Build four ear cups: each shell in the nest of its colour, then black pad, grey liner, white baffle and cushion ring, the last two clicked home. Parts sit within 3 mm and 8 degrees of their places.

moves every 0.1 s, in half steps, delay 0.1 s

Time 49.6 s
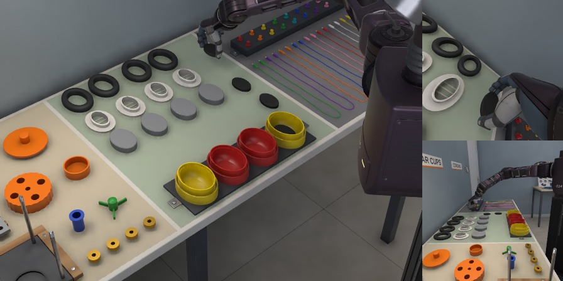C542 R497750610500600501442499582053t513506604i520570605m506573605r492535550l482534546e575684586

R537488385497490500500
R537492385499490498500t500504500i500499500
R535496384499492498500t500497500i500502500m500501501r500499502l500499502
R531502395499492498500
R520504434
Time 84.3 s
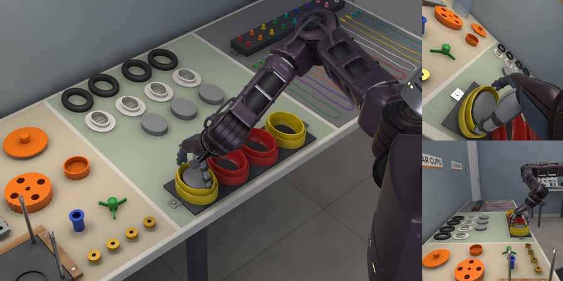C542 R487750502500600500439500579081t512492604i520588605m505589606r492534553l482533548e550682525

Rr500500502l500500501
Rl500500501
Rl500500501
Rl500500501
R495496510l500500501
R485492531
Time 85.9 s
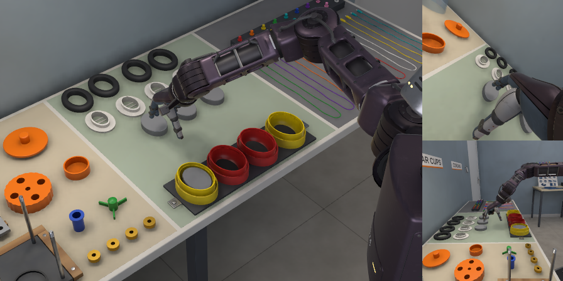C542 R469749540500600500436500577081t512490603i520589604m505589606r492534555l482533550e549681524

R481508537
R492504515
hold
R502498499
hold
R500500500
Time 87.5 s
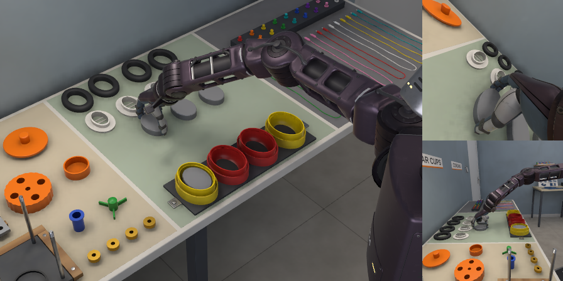C542 R460762555500600501435500576071t513496604i520578605m505581605r492534555l482533550e534690517

Rt500503501i499501500m500501500r500500498l501500499
Ri499500501l501500498
Rt500505501i500497501m500497500r500500498
R502500499r499500498
Ri500496500l500500499
Ri500497500
R505490496
R508472494
R520456480
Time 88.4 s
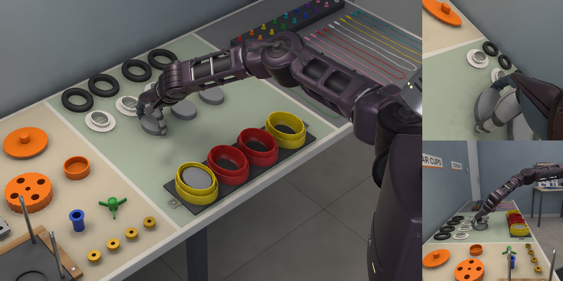C542 R460762554500600501435500576069t513498605i520578605m505581605r491534552l482533547e534689517

R541448462500502500500
R561452446
R572460436
R575470431498502501500
R578478428
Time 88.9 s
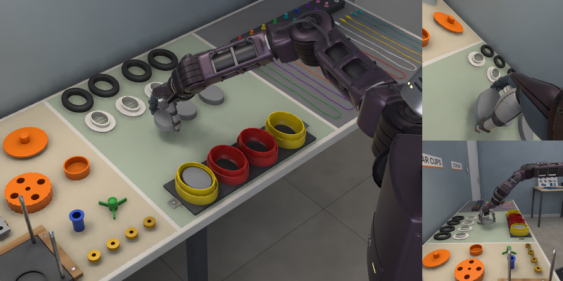C542 R473750544500600501436499577069t513498605i520578605m505581605r491534552l482533547e554682526

R581484429499502498500
R581488429
R580492427499502498500
R580498427
R572502436
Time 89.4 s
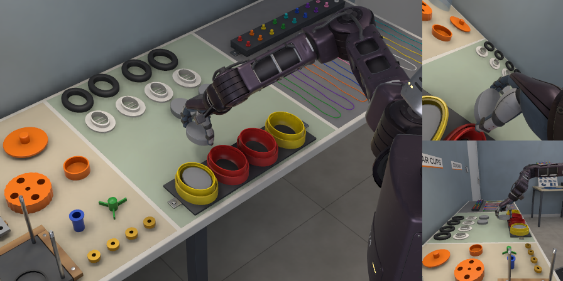C542 R493747526500600501438499578068t513498605i520578605m505580605r491534552l482533547e571684529

R557504449
R537504466
hold
R503500495
hold
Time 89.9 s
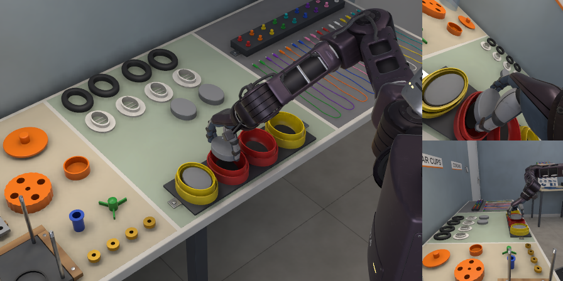C542 R503748517500600500438500578068t513499605i520578606m505580605r491534552l482533547e576684529

hold
R505508493500502500500
R508516488500504500500
R508518488
R505518493t500502500
R502514499t500501500i500499500m500499500
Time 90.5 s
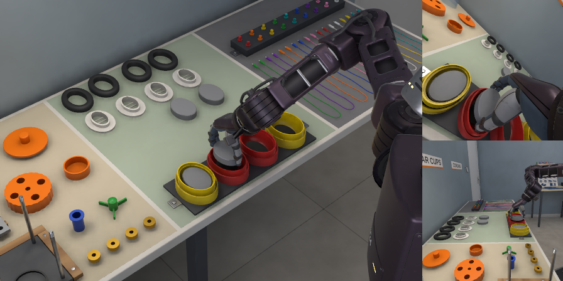C542 R504750516500600500439500579068t513499605i520578606m505580605r491534552l482533547e575685529

R500510500t500499500i500501500m500501500
Rt500497500i500504500m500504500
R500498497t500495499i500506500m500506500
R500484497t500493499i500507500m500507500r500500502l500500501
R499474498t500495499i500506499
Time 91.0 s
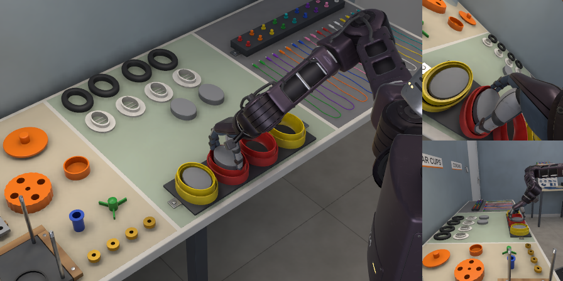C542 R504752516500600500439500579074t512496605i520582606m505583605r491534552l482533547e574685529

R499478498
Rr500500502l500500501
Ri500501500l500500501
Rl500500501
hold
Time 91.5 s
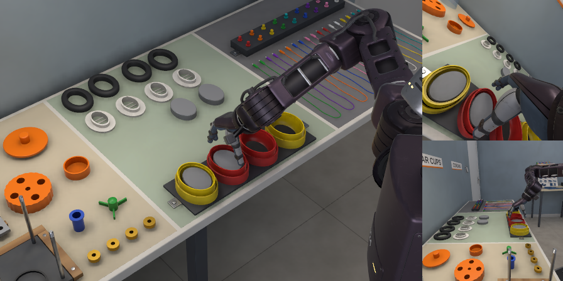C542 R504749516500600500439500579081t512491604i520588605m505588605r491534555l482533549e576685529

R495496510t500499500i500501500m500501500l501500501
R485492531
R473490557500498500500
R464492578
R458496590500498500500
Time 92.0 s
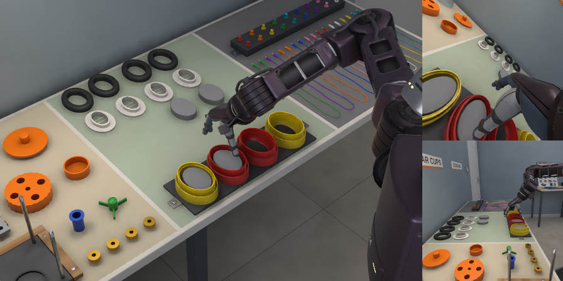C542 R499747526501600500438501579081t512490603i520588605m505589605r491534555l482533550e576684529

R457500591501496502500
R457502591
R457504591
R457506591500498500500
R457510589
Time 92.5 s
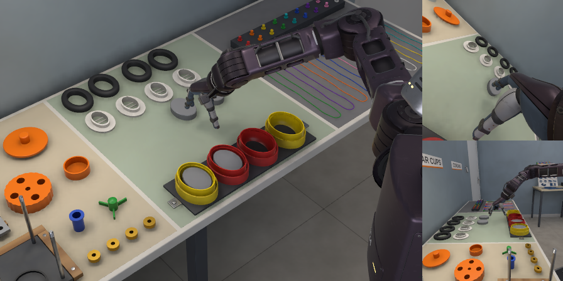C542 R489748550501600499437501577081t512490603i520588605m505589605r491534555l482533550e569684529

R462512579503498500500
R469512563
R481508540
R491504518501498502500
hold
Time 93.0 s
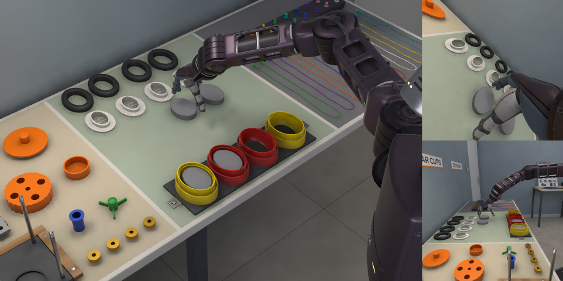C542 R482751564501600500436500577081t512490603i520588605m505589605r491534555l482533550e559685527

R500498497
hold
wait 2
R489510512
R478522524
R477532525
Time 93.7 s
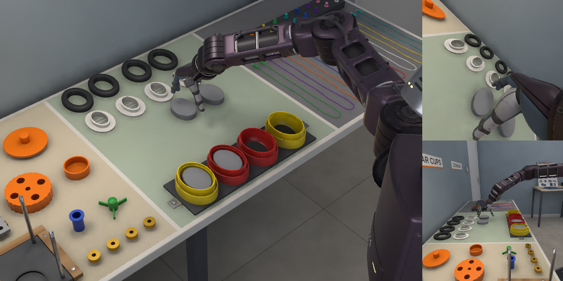C542 R480752565500600500435500576081t512490603i520588605m505589605r491534555l482533550e555686526

R481536518
R492534509500502500500
R498530501t500507501i500495501m500495500
R502522499t500513501i500488501m500489500
R502516499i500489500m500489500
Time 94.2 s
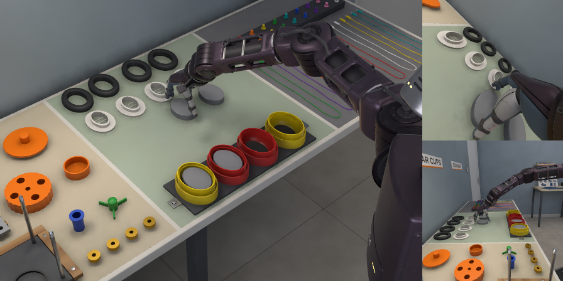C542 R477761569500600500436500577081t512492604i520585606m505587605r491534555l482533550e548690524

Ri500493499m500489500
Rt500500501i500506500m500501500
Rm500501500r500500498l500500499
Rt500500501i499504500l500500498
Rt501505501i499496500m500496500r500500497
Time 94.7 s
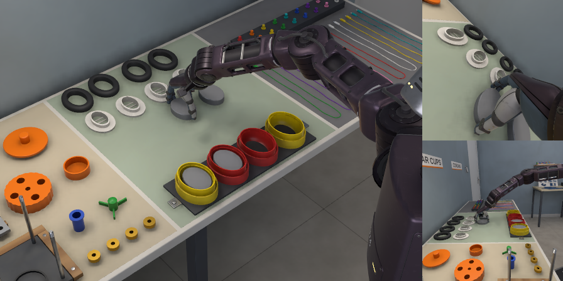C542 R477762569500600500436500577076t512495605i520585606m505582605r491534555l482533549e548691524

Ri500496500l500500498
Ri500499499r500501498
R503488495t500505501i500501499
R506470492i500501499
R520456480i500501499
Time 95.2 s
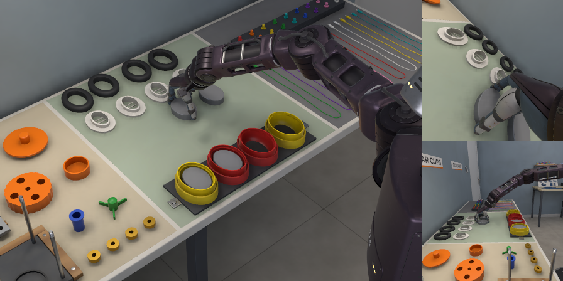C542 R477762569500600500436500577072t513495605i520580607m505580605r491534552l482533547e548690524

R543450461
R561454446500502500500
R572460436
R578470431500502500500
R578478428
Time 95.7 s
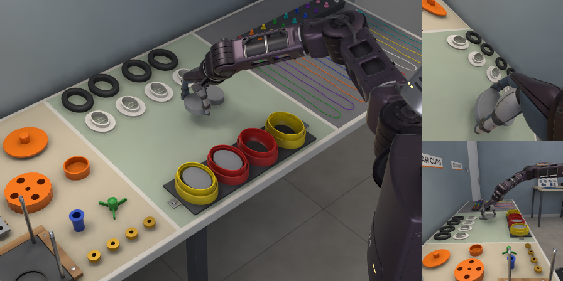C542 R488751560500600500436500577070t512496605i519579607m505579605r491534552l482533547e566685529

R578484428
R578488428499502498500t499504500i501503498
R580494430e579506488
R581498429
R572502434
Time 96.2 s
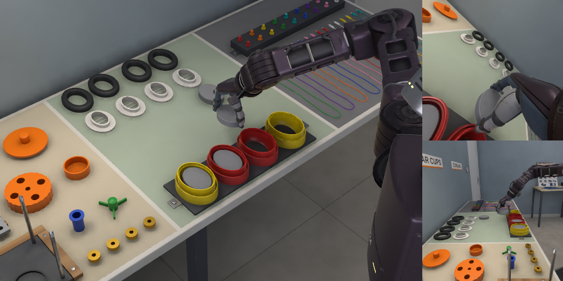C542 R508747543500600501438499578069t512497605i520579607m505579605r491534552l482533547e588684528

R558504448499502498500
R535504467
R516504484
hold
Rt501502501i500502499
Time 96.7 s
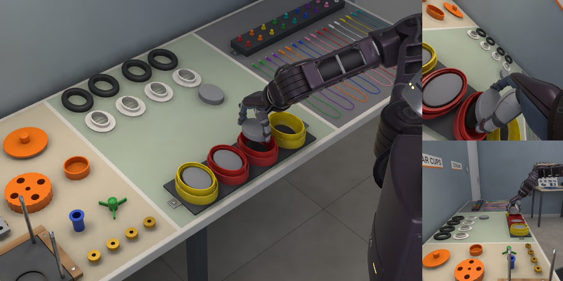C542 R520748532500600501438500579069t512498605i520579607m505579605r491534552l482533547e599685526

hold
hold
hold
hold
R497500497
hold
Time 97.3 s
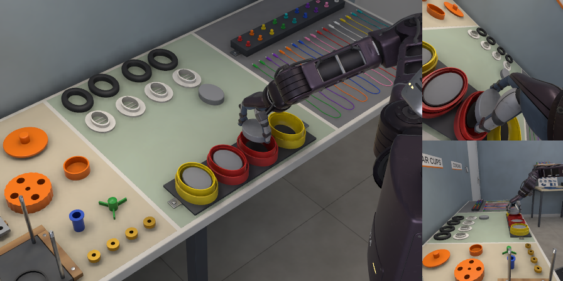C542 R520748532500600500438500579069t512497605i520579607m505579605r491534552l482533547e599685526

hold
hold
R502508493500502500500
R505516488500504500500
R505518490
R503516495i500502499
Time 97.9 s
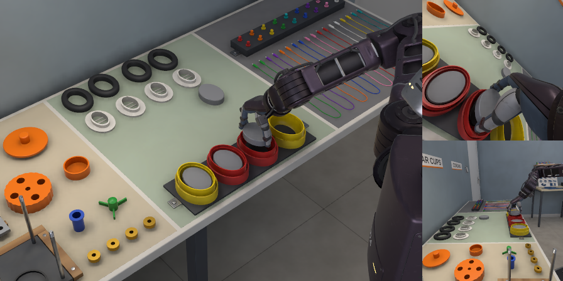C542 R521750530500600500440500580069t512497605i520579607m505579605r491534552l482533547e598685526

R500514497t500501500i500501500m500499500
R499510498t500499500m500501500
Rt500497500i500502500m500504500
R499498498t500496499m500505500
R500484497
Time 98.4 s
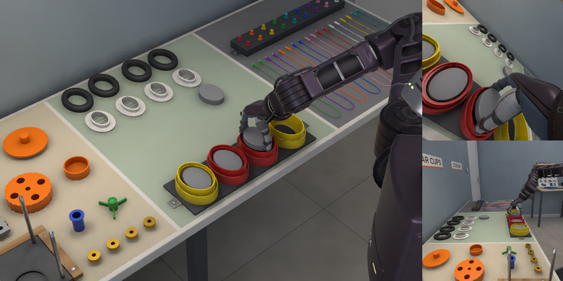C542 R521752530500600500440500580073t512495605i520579607m505582605r491534552l482533547e597685526

R500474497
R499478498t500498500i500505499m500505500r500500501l500500501
R499490498t500498500i500506499r500500502
Rt500498500i500507498r500499502l501499502
Rr500499502l501499502
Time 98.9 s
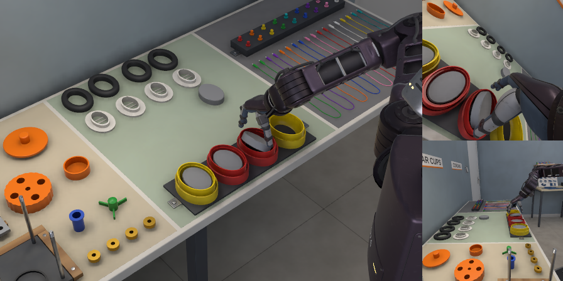C542 R521749530500600500440500580081t512491604i520584606m505588605r492534553l482533548e599684526

Ri500504499r500500502l500500501
Rl500500501
Rr500500501
Rt501499500
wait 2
Rt500511501i500489501m500490500
Rt500512501i500488501m500488500
Rt500512501i500489500m500489500
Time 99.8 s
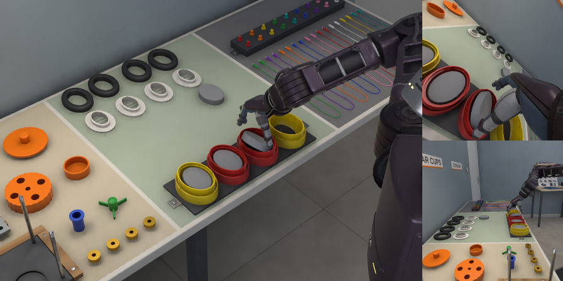C542 R521749530500600500440500580076t513494604i520582606m505583606r492534555l482532550e599684526

Ri500491499m500488500
Rt500503499i500490500m500488500
Rt499502498i500488500m500488500
Rt499507499i500488500m500488500
Rt500510500i500488500m500488500
